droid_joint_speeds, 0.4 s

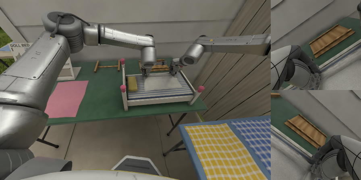R joints 93 59 -99 88 -107 43 -131, 720 -203 125, 4 -5 -100, 98 19 3, 0, tips 19 51 131, 27 62 136, 6 58 135, -11 53 131. L joints 98 33 -93 86 -118 68 -84, 681 -19 128, 5 -6 -100, -98 -19 -4, 0, tips 19 -53 131, 24 -64 137, 6 -64 134, -11 -58 131. Torso joints 631. Base. Head 6 48. Camera 135 7 568, 66 7 -75, 11 -99 0

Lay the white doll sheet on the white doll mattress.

[-0.01, -0.01, 0.00, -0.01, 0.00, 0.00, 0.00, 1.00, 0.000, 0.000, 0.000, 0.000, 0.000, 0.000, 0.000, 0.000, 0.000, 0.000, 0.000, 0.000, 0.00, 0.00, 0.00, 0.00, 0.00, 0.00, 0.00, 1.00, 0.000, 0.000, 0.000, 0.000, 0.000, 0.000, 0.000, 0.003, -0.001, 0.000, 0.000, 0.000, 0.000, 0.000, 0.000, 0.000, 0.00, 0.00]
